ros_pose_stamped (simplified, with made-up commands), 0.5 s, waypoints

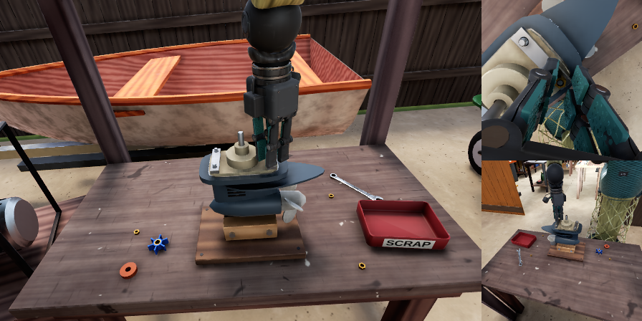R 681 -283 265, 0 0 -100, -71 -71 0, 19. Base. Camera 236 -330 553, 80 20 -56, 20 -98 -7
pose: {position: {x: 0.6808, y: -0.2829, z: 0.2646}, orientation: {x: -0.924, y: 0.383, z: -0.001, w: 0.002}}
gripper: {position: 0.0187}
base: {forward: 0.0000, left: 0.0000, turn_left: 0.000}

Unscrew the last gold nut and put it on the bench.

pose: {position: {x: 0.6817, y: -0.2813, z: 0.2581}, orientation: {x: -0.583, y: 0.812, z: 0.001, w: 0.002}}
base: {forward: -0.0001, left: 0.0000, turn_left: 0.000}
